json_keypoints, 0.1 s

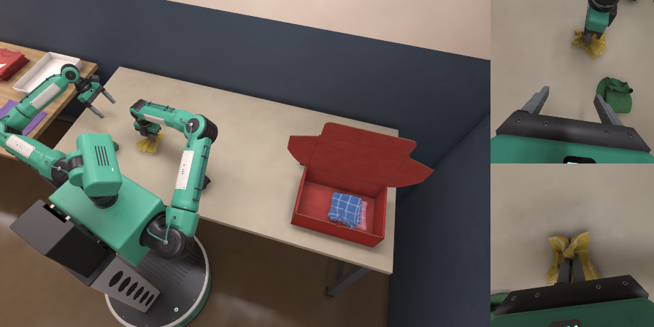R 442 244 834, -1 1 -100, 26 -97 -1, 4. L 415 466 948, 12 -49 -87, -96 -26 1, 90. Base. Camera -82 -613 2019, 46 28 -84, 53 -85 1
{"right": {"points": [443.2, 243.1, 954.5, 439.0, 255.3, 834.6, 445.2, 232.3, 834.4]}, "left": {"points": [400.5, 524.2, 1052.3, 361.7, 451.4, 949.2, 468.0, 480.3, 947.7]}, "base": [0.0, 0.0, 0.000]}

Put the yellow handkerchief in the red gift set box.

{"right": {"points": [443.4, 242.4, 957.2, 439.5, 251.6, 837.2, 444.7, 232.3, 837.3]}, "left": {"points": [401.1, 524.3, 1051.9, 362.3, 451.6, 948.8, 468.6, 480.5, 947.2]}, "base": [0.0, -0.1, 0.000]}
